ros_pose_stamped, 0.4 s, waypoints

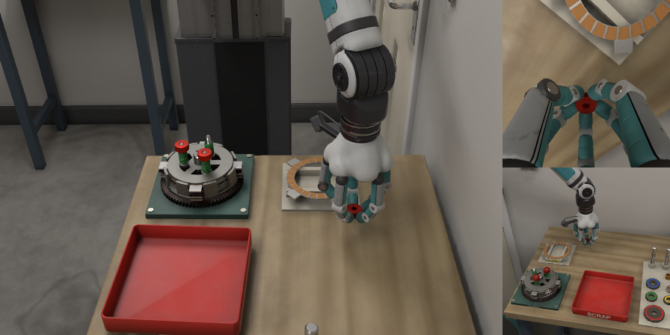R 602 262 906, 0 0 -100, 28 96 0, 19, tips 0 -18 146, 17 -6 146, 10 14 146, -11 14 146, -17 -6 146. Base. Camera 1372 173 1562, -80 -8 -59, -7 100 -5
pose: {position: {x: 0.6021, y: 0.2622, z: 0.9058}, orientation: {x: 0.143, y: 0.990, z: 0.000, w: 0.000}}
gripper: {position: 0.0195}
thumb: {thumb_x: 0.0000, thumb_y: -0.0180, thumb_z: 0.1460}
index: {index_x: 0.0171, index_y: -0.0061, index_z: 0.1460}
middle: {middle_x: 0.0102, middle_y: 0.0144, middle_z: 0.1460}
ring: {ring_x: -0.0108, ring_y: 0.0137, ring_z: 0.1465}
little: {little_x: -0.0172, little_y: -0.0055, little_z: 0.1461}
base: {forward: 0.0000, left: 0.0000, turn_left: 0.000}

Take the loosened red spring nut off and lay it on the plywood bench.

pose: {position: {x: 0.6082, y: 0.2725, z: 0.8718}, orientation: {x: 0.243, y: 0.970, z: 0.002, w: 0.001}}
gripper: {position: 0.0048}
thumb: {thumb_x: -0.0010, thumb_y: -0.0020, thumb_z: 0.1369}
index: {index_x: -0.0034, index_y: 0.0011, index_z: 0.1332}
middle: {middle_x: -0.0037, middle_y: -0.0076, middle_z: 0.1300}
ring: {ring_x: 0.0038, ring_y: -0.0044, ring_z: 0.1325}
little: {little_x: -0.0010, little_y: 0.0005, little_z: 0.1370}
